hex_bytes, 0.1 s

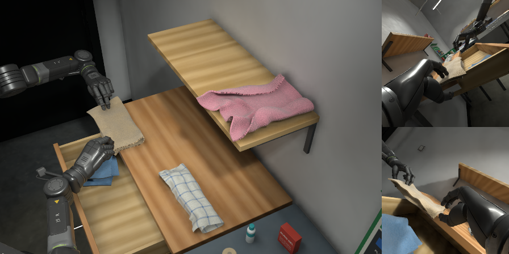R -270 954 925, 41 60 69, 31 -80 51, 20, tips 15 30 124, 24 64 125, 6 64 125, -10 40 66, -22 39 60. L -325 990 1184, 36 74 -57, -40 67 62, 45, tips 15 -17 124, 24 -77 125, 6 -77 125, -10 -40 66, -21 -39 60. Base. Camera 1771, 0 68 73, 100 1 0

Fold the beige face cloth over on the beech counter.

800800800800800800CB380080080080080080080080080080080080080080080080380D80F800800800881800800800800800800800800800800800800800800800800800800
